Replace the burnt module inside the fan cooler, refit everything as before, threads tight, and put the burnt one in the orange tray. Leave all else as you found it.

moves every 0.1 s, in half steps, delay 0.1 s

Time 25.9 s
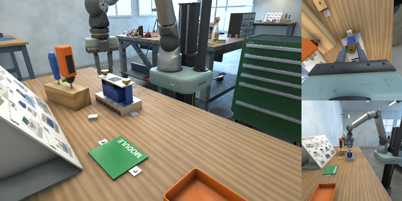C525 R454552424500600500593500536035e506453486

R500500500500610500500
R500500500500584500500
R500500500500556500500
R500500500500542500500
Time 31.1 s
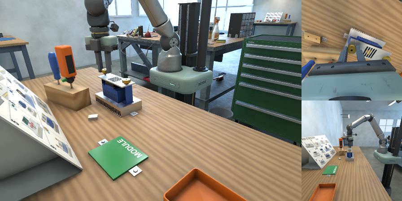C525 R454550424500600499593500463026e479457504

R500456502500506500500e499496514
R498454502500514500500e501496514
R494466506500534500500e508494510
R492484510500554500500
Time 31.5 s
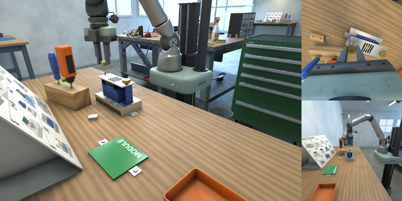C525 R454542424500600499591500458026e479456507

R489502514500576500500
R487516517500596500500
R487522519500604500500
R485522519500606500500
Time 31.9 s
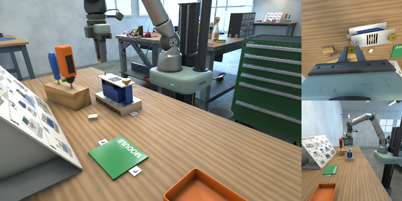C525 R451541427500600500553500415026e483454507

R487520519500606500500
R487522517500608500500
R485522517500608500500
R485522519500606498500
